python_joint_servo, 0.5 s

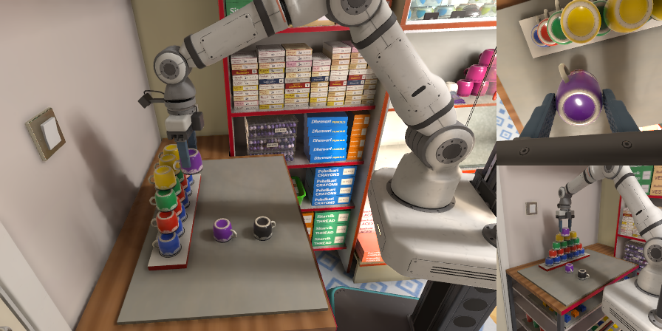R joints -11 34 80 0 67 5, 657 117 1081, -1 0 -100, 10 -100 0, 55. Torso joints 539. Base. Camera 366 706 1441, 20 -83 -53, -98 -21 -4
arm.servo_j([-0.193, 0.597, 1.388, 0.002, 1.165, 0.093])
arm.gripper.move(0.055)
torso.move(0.539)
base.move(0.000, 0.000, 0.000)

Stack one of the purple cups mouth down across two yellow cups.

arm.servo_j([-0.122, 0.835, 0.919, 0.000, 1.386, 0.283])
arm.gripper.move(0.044)
